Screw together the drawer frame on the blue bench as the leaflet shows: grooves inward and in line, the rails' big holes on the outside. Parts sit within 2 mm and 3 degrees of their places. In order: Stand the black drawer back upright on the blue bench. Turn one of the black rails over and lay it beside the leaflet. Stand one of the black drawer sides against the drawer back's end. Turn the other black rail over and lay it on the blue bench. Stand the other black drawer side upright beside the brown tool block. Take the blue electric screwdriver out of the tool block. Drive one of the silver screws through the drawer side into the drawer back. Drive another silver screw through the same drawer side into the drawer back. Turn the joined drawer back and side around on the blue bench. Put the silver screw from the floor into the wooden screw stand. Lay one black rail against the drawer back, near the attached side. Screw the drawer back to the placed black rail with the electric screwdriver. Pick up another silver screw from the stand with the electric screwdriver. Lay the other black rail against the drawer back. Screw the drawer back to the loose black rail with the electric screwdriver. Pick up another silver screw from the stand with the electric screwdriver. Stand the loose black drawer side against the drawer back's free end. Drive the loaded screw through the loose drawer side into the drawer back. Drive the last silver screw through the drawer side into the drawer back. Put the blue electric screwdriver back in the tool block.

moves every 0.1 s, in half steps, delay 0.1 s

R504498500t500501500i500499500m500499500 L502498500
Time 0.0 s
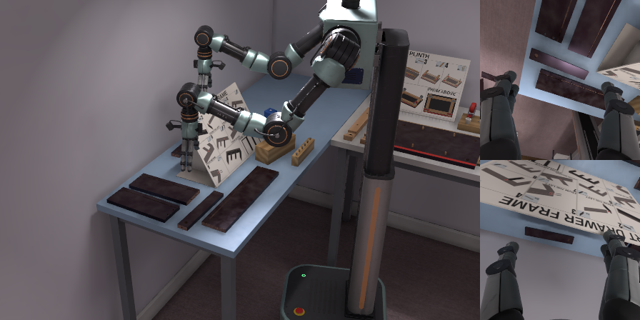C530 R464743806500600500482500402126t500425646i512574647m488574647e539711799 L457757697500600500517500598126t500575645i512426647m488426647e532723685

R500496504500500506500t500505500i500495500m500495500
R496492510498502514500
R492482522498504526500t500504500i500496500m500496500
R488470534498504540500t500501500i500501500m500501500
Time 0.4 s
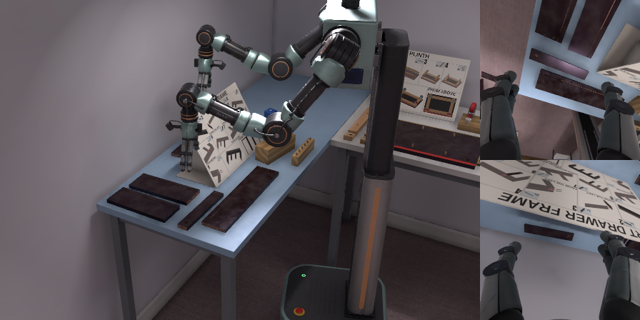C530 R463742808493600499482498402122t500430646i512569647m488569647e540713799 L456757697500600500517500598126t500575645i512426647m488426647e532723685

R490458538500504550500t500512503i500491502m500491502
R494444540500504556500t500502500i500498500m500498500
R504432534502502556500t500513503i500489502m500489502
R512420530504500558500t500496499i500503499m500503499
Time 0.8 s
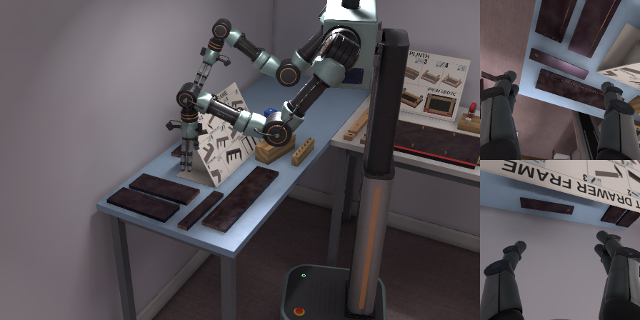C530 R460732815459591500481491402111t500436647i512564648m488564648e549721803 L456757697500600500517500598126t500575645i512426647m488426647e532723685

R522412522504498556500t500510501i500492501m500492501
R532402514506498556500t500493497i500505498m500505498
R540404504506496552500
R546406498506494548500
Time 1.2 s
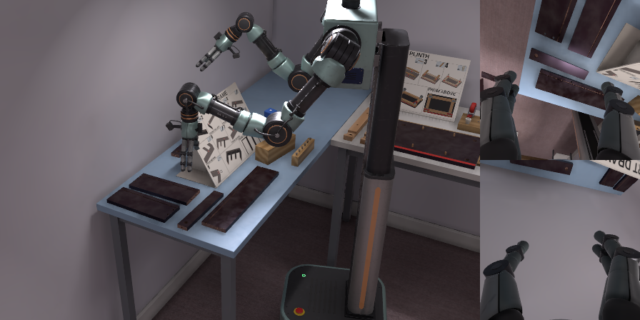C530 R464713819426568502487488402106t500438647i512562648m488562648e561728807 L456757697500600500517500598126t500575645i512426647m488426647e531723685

R540424494504494538500
R530446494504496526500t500499500
R518470496502498514500
R508486498
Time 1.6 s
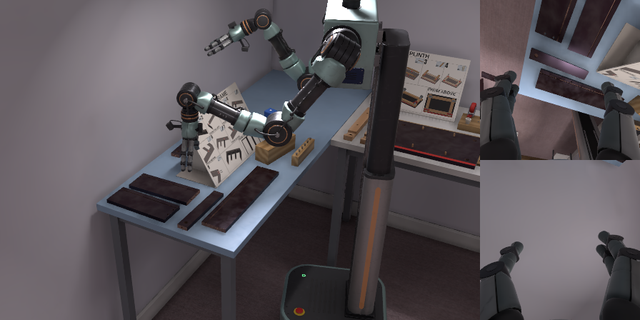C530 R471699818412548501493489401116t500432645i512566646m488566646e571732810 L457757697500600500517500598126t500575645i512426647m488426647e531723685

L502498500
hold
R502500500
hold
B500500501
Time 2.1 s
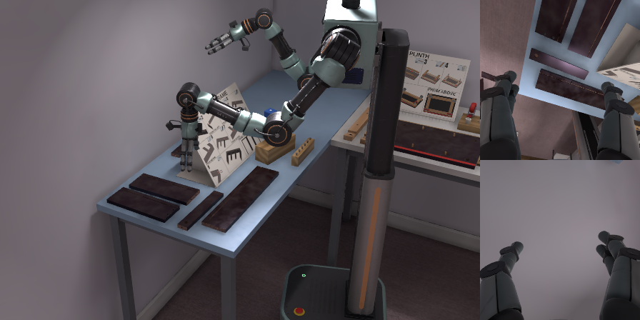C530 R471698818412547501493488401116t500432646i512566646m488566646e571733811 L456757697500600500517500598126t500575645i512426647m488426647e531723685

B499501507
B497503519
B495506532
B493508544
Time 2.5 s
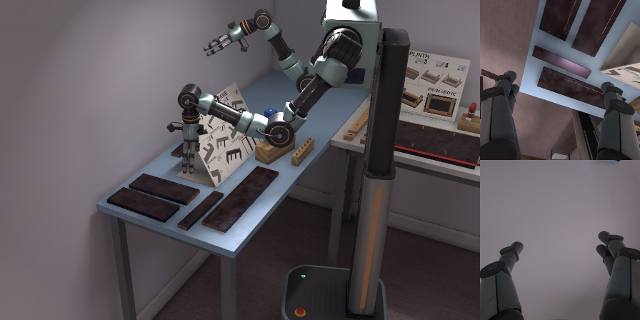C530 R469699813412547497497488401117t500432646i512566646m488566646e570733809 L459757692500600500514500599126t500575645i512426647m488426647e533723683

B492510555
B490511565
R504496498500500502500 B489512573
B488512576
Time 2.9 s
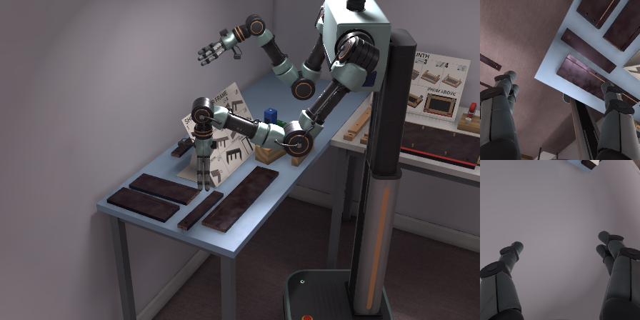C530 R462698784414547483513488402116t500432646i512566646m488566646e563733799 L472757663500600500497500600126t500575645i512426647m488426647e546723669

B488513579
B488513581
B488513580
B489512574
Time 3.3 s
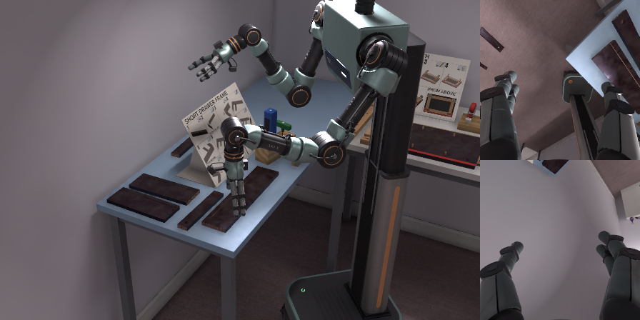C530 R460698745419547464535488407116t500432646i512566646m488566646e556733782 L498757629500600500475500597126t500575645i512426647m488426647e568723651

B489512571
B491510561
B492509553
B494507540
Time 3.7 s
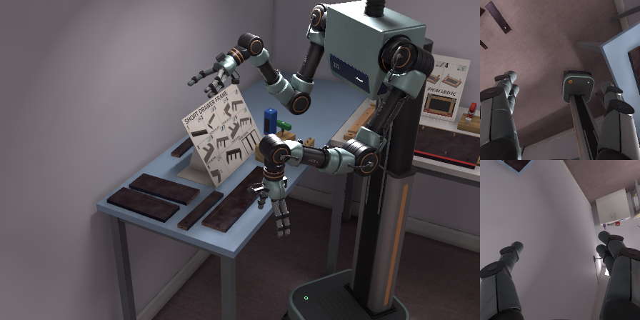C530 R466698711428547449553488416116t500432646i512566646m488566646e552733766 L526757604500600500456500590126t500575645i512426647m488426647e591723640

B495505529
B498502516
hold
hold
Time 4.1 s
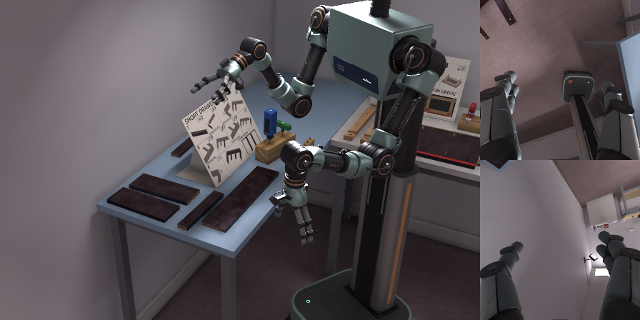C530 R470698699432547444559489420116t500432646i512566646m488566646e552733759 L537757597500600500450500587126t500575645i512426647m488426647e602723637

R498500504
hold
hold
hold
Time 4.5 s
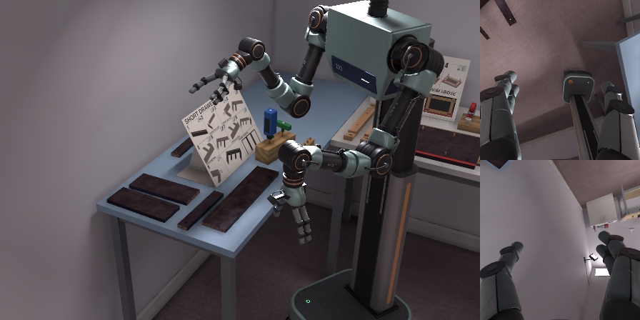C530 R469698700432547444559488420116t500432646i512566646m488566646e551733759 L536757598500600500450500587126t500575645i512426647m488426647e601723637

hold
hold
hold
hold
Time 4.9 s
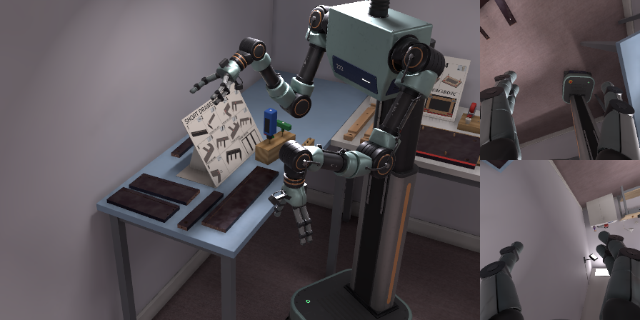C530 R470698700432547444559488420116t500432646i512566646m488566646e552733759 L537757597500600500450500587126t500575645i512426647m488426647e601723637

R502512502504500498500
R502530504510498496500
R502560506516496490500
R502580508522496486500
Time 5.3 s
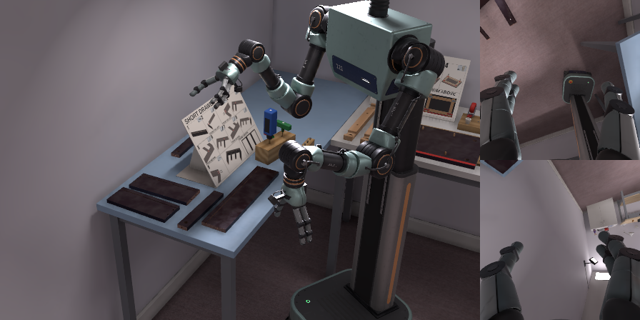C530 R470701700433550445559490420116t500432646i512566646m488566646e552733759 L537757597500600500450500587126t500575645i512426647m488426647e601723637

R504596510526494484500
R508602512528494484500
R512606516530492482500
R518604518530490482500
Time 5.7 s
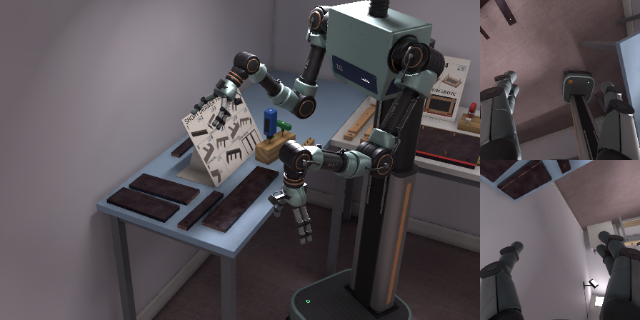C530 R470723702442567454562499421116t500432646i512566646m488566646e556734760 L537757597500600500450500587126t500575645i512426647m488426647e601723637

R524602520528490482500
R528602522528490482500
R532598522528488480500
R536596524526486480500
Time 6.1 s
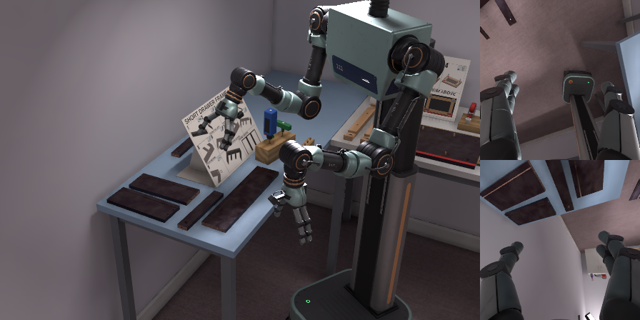C530 R475745706455582465568506427116t500432646i512566646m488566646e561736761 L537757597500600500450500587126t500575645i512426647m488426647e601723637

R542594526526486480500
R544590528524486480500
R550590530524486478500
R552588532524486478500
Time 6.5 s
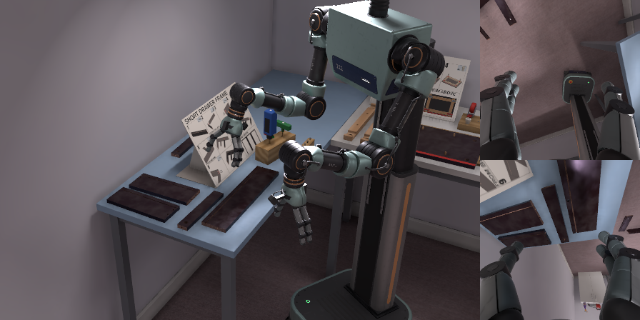C530 R484766712471593478576508435116t500432646i512566646m488566646e566737762 L537757597500600500450500587126t500575645i512426647m488426647e601723637

R558584534524484478500
R560578534522484478500
R560574534520484478500
R558568532518484478500
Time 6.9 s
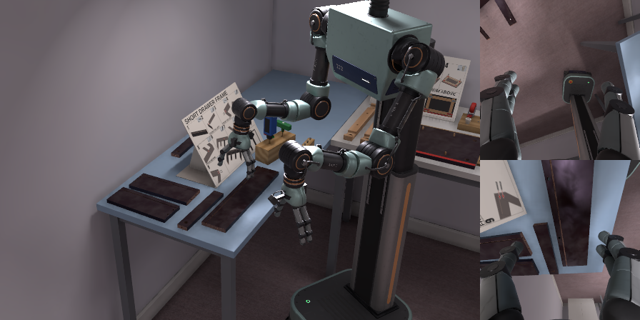C530 R496784719489599492584505446116t500432646i512566646m488566646e571737763 L537757597500600500450500587126t500575645i512426647m488426647e601723637

R546548526514488482500
R530530518508492488500
R514514510
hold
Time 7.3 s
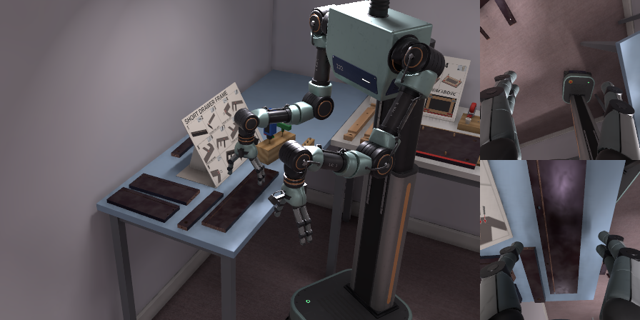C530 R505793724500600500588500453116t500432646i512566646m488566646e574737763 L537757597500600500450500587126t500575645i512426647m488426647e601723637

R502498502
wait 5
R502496502
hold
R502498502502500500500
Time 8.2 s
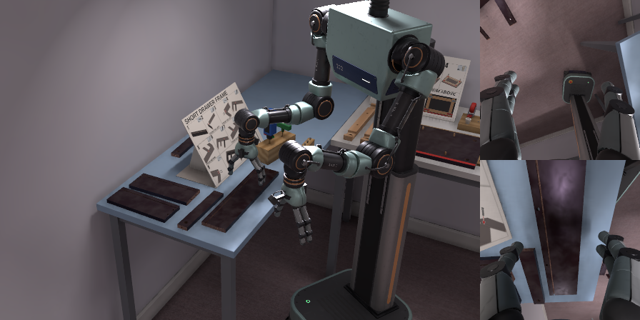C530 R505793724500600499588500453116t500432646i512566646m488566646e574737764 L537757597500600500450500587126t500575645i512426647m488426647e601723637

hold
R502498500500500500500
R502500500
R502512502
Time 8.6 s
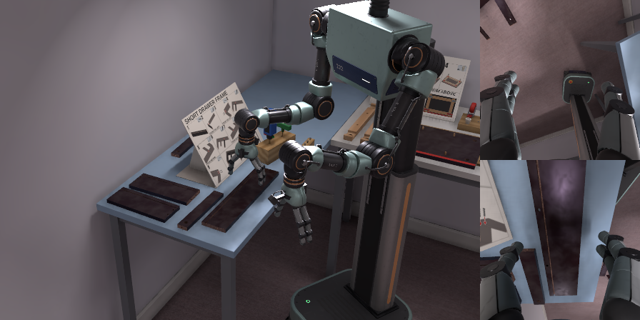C530 R505793724500600500588500453116t500432646i512566646m488566646e574737763 L537757597500600500450500587126t500575645i512426647m488426647e601723637

R502526504
R504544506
R504554506
R504552504
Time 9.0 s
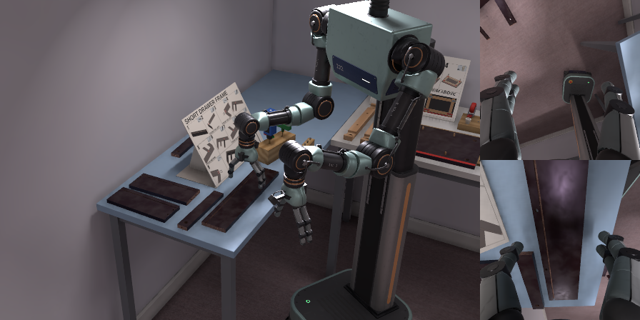C530 R505798724500600500588500453116t500432646i512566646m488566646e574737764 L537757597500600500450500587126t500575645i512426647m488426647e601723637

R502544502498502500500
R500536502
R500530502
R502522500500500502500
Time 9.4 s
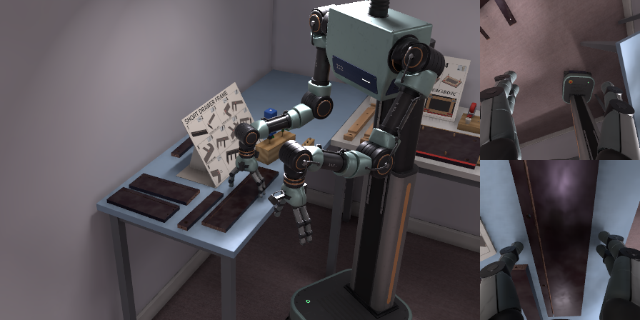C530 R505809725501600500588499452116t500432646i512566646m488566646e573737765 L537757597500600500450500587126t500575645i512426647m488426647e601723637

R502512500
R502504500
hold
hold
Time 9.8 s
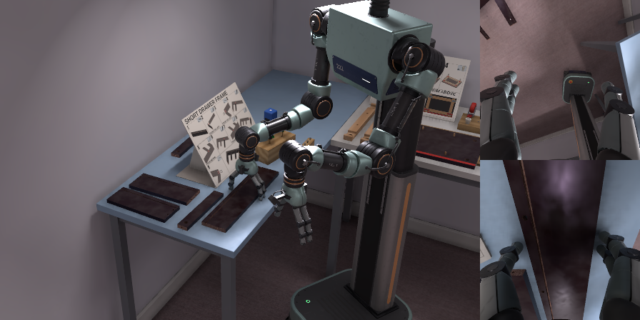C530 R505811725500600500588500452117t500432645i512567646m488567646e573737764 L537756597500600500450500587126t500575645i512426647m488426647e601723637

hold
R502500502
R502496502t500505500i500495500m500495500
Rt500506500i500494500m500494500
R502496500i500494500m500494500
Ri500494500m500494500
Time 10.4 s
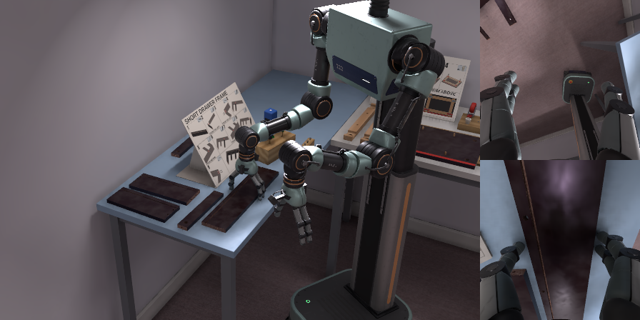C530 R505811725500600500588500452112t500435646i512564646m488564646e573737765 L537757597500600500450500587126t500575645i512426647m488426647e601723637

Rt500502500i500494500m500494500
Ri500494500m500494500
R502498502t500503500i500494500m500494500
Rt500503500i500499500m500499500
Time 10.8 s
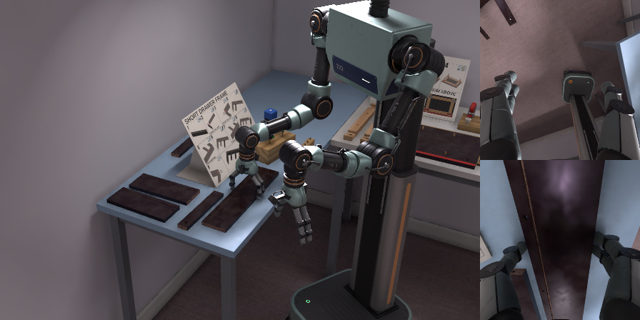C530 R505811725500600500588500452101t500439646i512557646m488557646e573737764 L537757597500600500450500587126t500575645i512426647m488426647e601723637

Rt500504500
Rt500507501i500492501m500492501
Rt500525500i500477500m500477500
Rt500542496i500464497m500464497
Rt500547493i500462496m500462496
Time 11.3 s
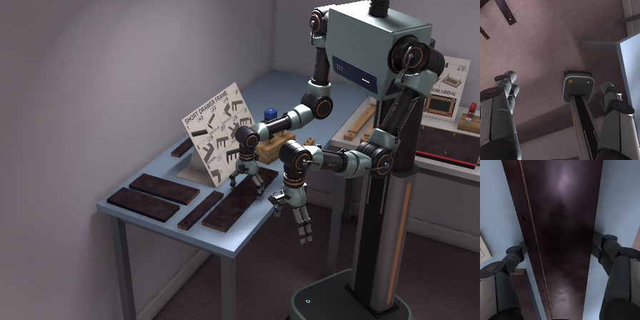C530 R505811725500600500588500452094t500442646i512553647m488553647e573737764 L537757597500600500450500587126t500575645i512426647m488426647e601723637

Rt500549491i500461494m500461494
hold
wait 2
R502488500 L496498506502510502500t500496500i500504500m500504500
R502476500 L488498510502522506500t500488500i500512500m500512500
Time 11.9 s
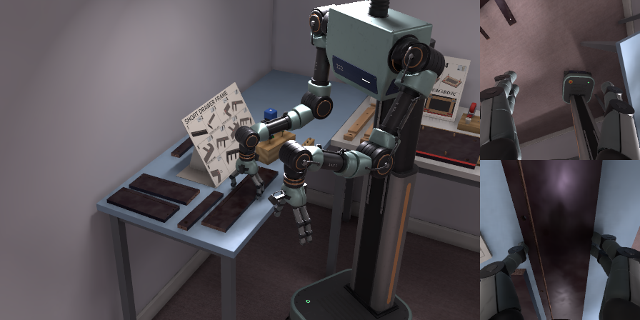C530 R505811725500600500588500452092t500443645i512552647m488552647e573737764 L537757597500600500450500587126t500575645i512426647m488426647e601723637

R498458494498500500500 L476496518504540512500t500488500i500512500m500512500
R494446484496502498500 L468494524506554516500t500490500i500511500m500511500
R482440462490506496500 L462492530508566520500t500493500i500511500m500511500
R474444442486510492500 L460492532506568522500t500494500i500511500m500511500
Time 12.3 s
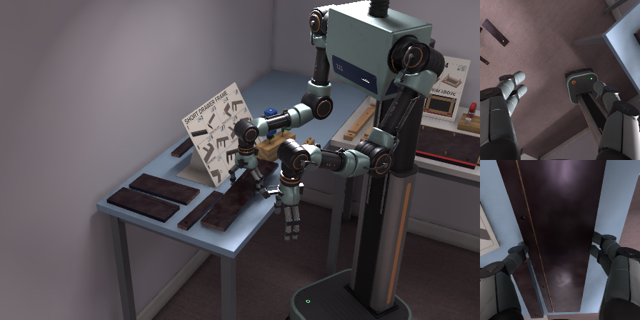C530 R505803722501600498587498451092t500443645i512552647m488552647e573737764 L531756601492600505480494598105t500562646i512440647m488440647e600723637

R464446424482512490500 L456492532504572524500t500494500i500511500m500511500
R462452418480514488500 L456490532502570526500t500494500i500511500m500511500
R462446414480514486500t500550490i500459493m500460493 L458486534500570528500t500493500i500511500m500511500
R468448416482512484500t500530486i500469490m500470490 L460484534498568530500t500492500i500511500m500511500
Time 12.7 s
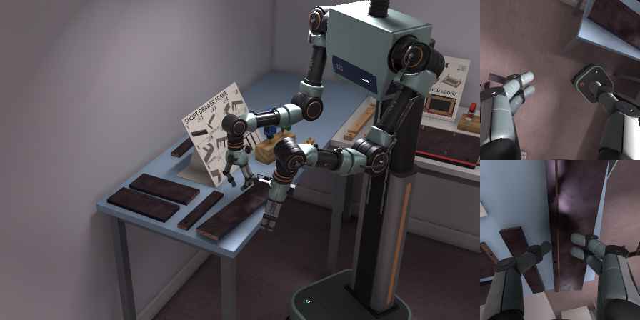C530 R497792706508599485582485444017t500485640i512519642m488519642e563735756 L521754608480597515532492595084t500554646i512453647m488453647e598722638

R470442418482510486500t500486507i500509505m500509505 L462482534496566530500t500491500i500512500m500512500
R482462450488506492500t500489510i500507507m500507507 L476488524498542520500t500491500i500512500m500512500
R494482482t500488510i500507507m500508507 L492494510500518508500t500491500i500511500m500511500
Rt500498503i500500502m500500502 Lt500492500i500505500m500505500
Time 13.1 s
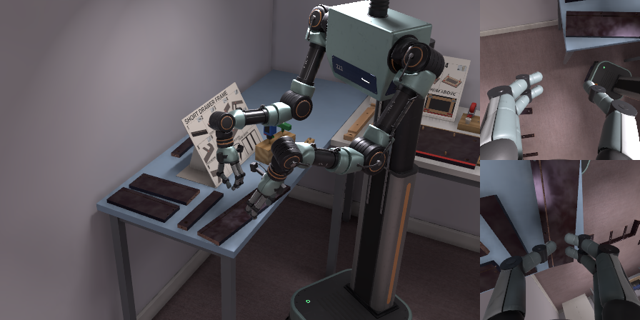C530 R492783692515596475577473442016t500484644i512517646m488517646e552730748 L514752614471593522565502576061t500544646i512467647m488467647e596722640

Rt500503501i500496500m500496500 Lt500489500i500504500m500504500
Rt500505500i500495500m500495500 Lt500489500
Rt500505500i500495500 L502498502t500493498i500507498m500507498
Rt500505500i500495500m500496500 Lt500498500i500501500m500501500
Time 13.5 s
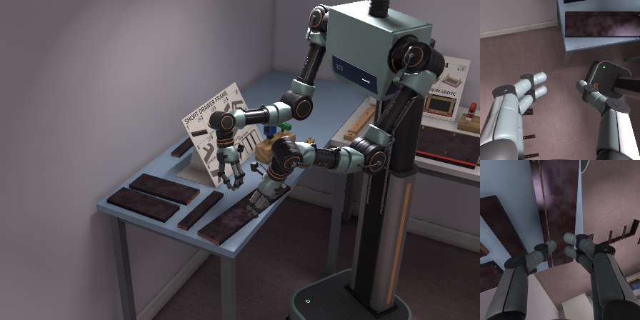C530 R492783692515596475577473442011t500486645i512513646m488514646e552731748 L514752613471593523565502576046t500534646i512471647m488471647e596721639

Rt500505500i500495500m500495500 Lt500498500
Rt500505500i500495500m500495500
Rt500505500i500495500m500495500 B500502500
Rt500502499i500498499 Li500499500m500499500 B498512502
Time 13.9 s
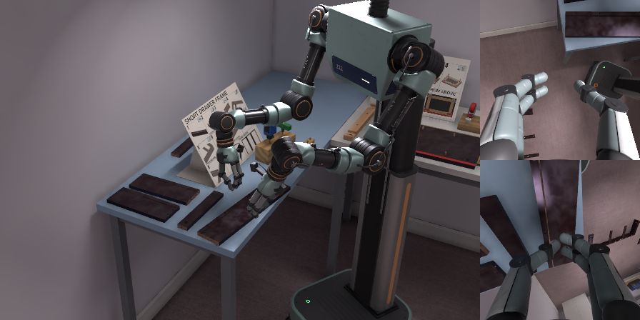C530 R492783692515596475577473442000t500493645i512507647m488508647e552731748 L514752613471593523565502576040t500530646i512473647m488473647e596721639

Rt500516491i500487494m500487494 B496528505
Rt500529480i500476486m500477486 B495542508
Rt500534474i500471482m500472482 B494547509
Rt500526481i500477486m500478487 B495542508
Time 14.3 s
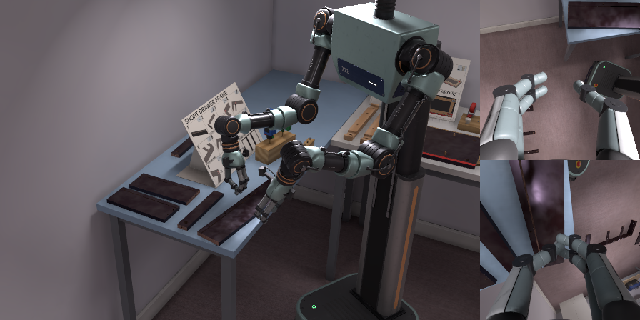C530 R499784682515595474578472443000t500500642i512501644m488502644e558731740 L522752603471593522564502577040t500529646i512472647m488472647e604722631

Rt500516489i500486492m500486493 B496528506
Rt500506496i500496498m500496498
Rt500500499i500500501m500500501 L486494522
Rt500490505i500507505m500507505
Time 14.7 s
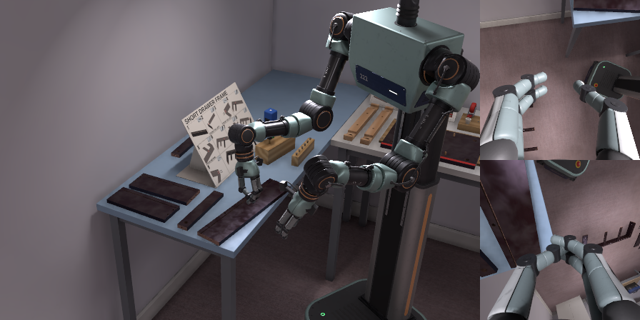C530 R508783669515596476579474444000t500507639i512495642m488496642e565731729 L533752590470593522562501578040t500529646i512472647m488472647e613721621

Rt500486506i500510505m500509505
Ri500510505
Rt500491504i500507503m500506503
Rt500491504
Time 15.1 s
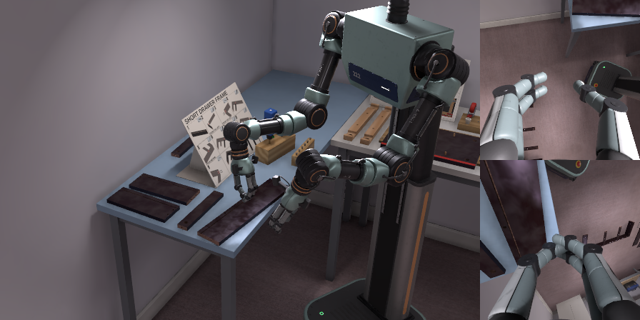C530 R506784673516596475578473444000t500505639i512497644m488497644e564731730 L530752594471593521562502578040t500529646i512472647m488472647e612721622

Ri500507503m500507503
Rt500487505i500510504m500510504
hold
Ri500512505
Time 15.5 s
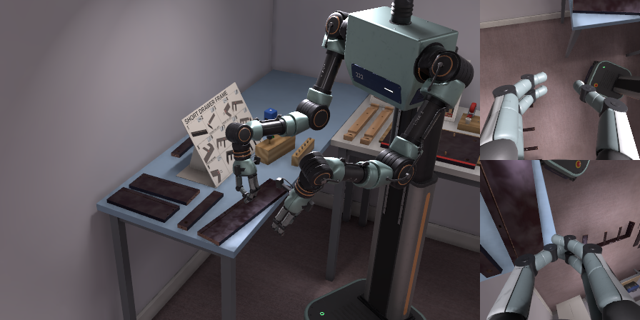C530 R507783671515596475578473444000t500504639i512495643m488496643e565731729 L531752593471593522562501578040t500529646i512472647m488472647e613721621

Rt500487504
Rm500512506
hold
hold
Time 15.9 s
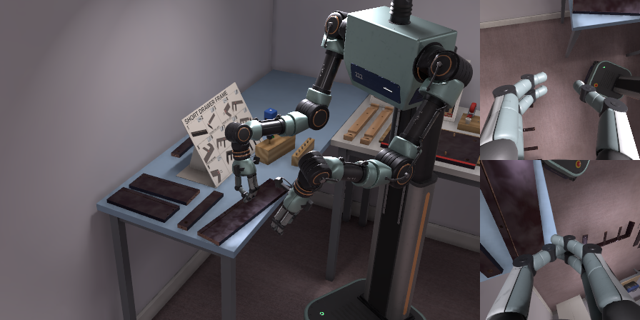C530 R507783671515596475578473444000t500503638i512494642m488495642e565731729 L531752593471593522562502578040t500529646i512472647m488472647e612721621

Rt500489504i500513506m500513506
Ri500513506m500513506
Ri500512506m500512506
Rt500490504
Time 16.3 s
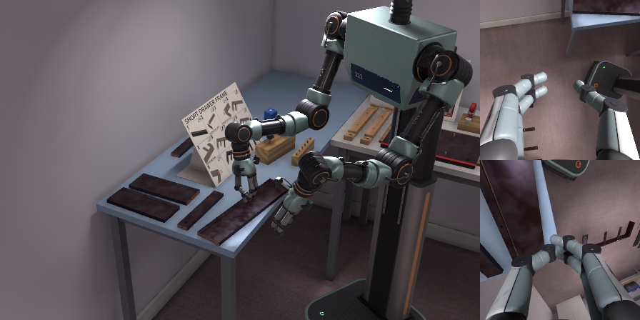C530 R506783672515596475578473444000t500502638i512494642m488494642e565731729 L531752593471593522562502578040t500529646i512472647m488472647e612721621

Rt500490503
Rt500489503
R502498504i500514506m500514506
R500504512504500502500t500474507i500529510m500529510 L502498502
R496510526508500506500t500447509i500557512m500557512
